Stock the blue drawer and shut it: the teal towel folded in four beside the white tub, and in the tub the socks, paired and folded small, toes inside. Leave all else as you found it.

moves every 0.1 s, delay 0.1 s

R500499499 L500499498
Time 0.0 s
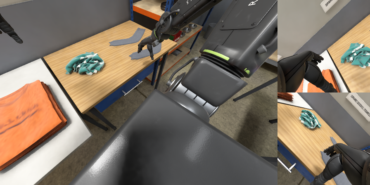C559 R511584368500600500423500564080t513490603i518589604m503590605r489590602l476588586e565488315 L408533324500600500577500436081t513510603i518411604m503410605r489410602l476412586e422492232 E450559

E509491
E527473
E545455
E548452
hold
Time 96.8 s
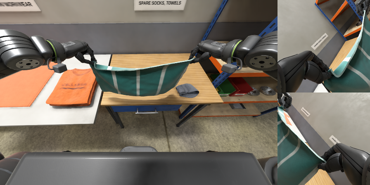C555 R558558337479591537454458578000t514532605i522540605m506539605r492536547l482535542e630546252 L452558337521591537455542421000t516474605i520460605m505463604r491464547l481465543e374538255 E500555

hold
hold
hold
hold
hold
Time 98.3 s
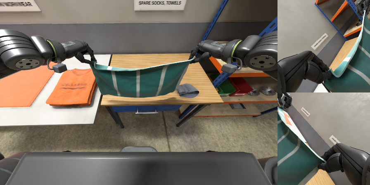C555 R558558337479591536454458578000t514532605i522540605m506539605r492536547l482535542e630546252 L452558337521591537455542421000t516474605i520460605m505463604r491464547l481465543e374537255 E500555

hold
hold
hold
hold
hold
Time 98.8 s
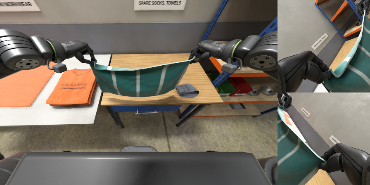C555 R558558337479591536454458578000t514532605i522540605m506539605r492536547l482535542e630546252 L452558337521591537455542421000t516474605i520460605m505463604r491464547l481465543e374537255 E500555

hold
hold
hold
hold
hold
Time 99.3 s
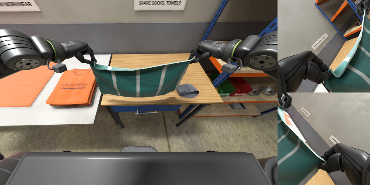C555 R558558337479591536454458578000t514532605i522540605m506539605r492536547l482535542e630546252 L452558337521591537455542421000t516474605i520460605m505463604r491464547l481465543e374537255 E500555

hold
hold
hold
hold
hold
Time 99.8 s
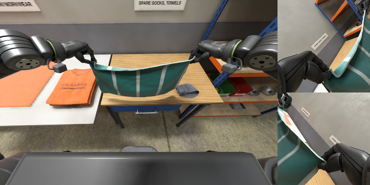C555 R558558337479591536454458578000t514532605i522540605m506539605r492536547l482535542e630546252 L452558337521591537455542421000t516474605i520460605m505463604r491464547l481465543e374537255 E500555

hold
hold
hold
hold
hold
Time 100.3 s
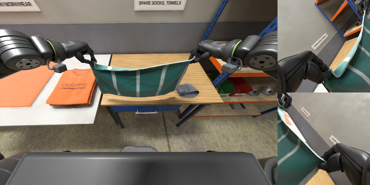C555 R558558337479591536454458578000t514532605i522540605m506539605r492536547l482535542e630546252 L452558337521591537455542421000t516474605i520460605m505463604r491464547l481465543e374537255 E500555

hold
hold
hold
hold
hold
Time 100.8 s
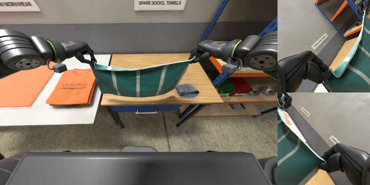C555 R558558337479591536454458578000t514532605i522540605m506539605r492536547l482535542e630546252 L452558337521591537455542421000t516474605i520460605m505463604r491464547l481465543e374537255 E500555

R500500494496500497500 L497501493496500502500
R499502488491500495500 L494502487490499505500
R498504481483501491500 L490504479483498509500
R497506475478501488500 L487506473478498512500
R497508472476501486500 L486508469475498514500
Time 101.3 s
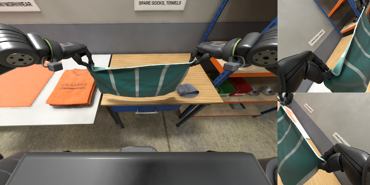C555 R558559334484595528453468582000t514532605i522540605m506539605r492536547l482535542e629546254 L450559333516595528454532417000t516474605i520460605m505463604r491464547l481465543e374537255 E500555

R498511472475500486500 L486511468475498514500
R499516473477500487500 L487516469477498513500
R499522474480500489500e495495514 L488523471480499511500
R499531476485501491500e498495505 L490532474484499509500
R500539478490501493500e501497496 L493539476489499507500
